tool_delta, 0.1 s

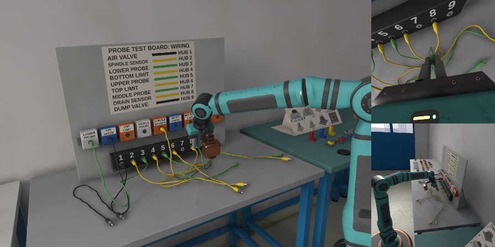R 25 462 1144, -15 89 43, 94 -1 35, 13. Base. Camera 582, -2 30 95, 100 5 0

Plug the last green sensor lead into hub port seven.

R519481549506500491488 B500500500
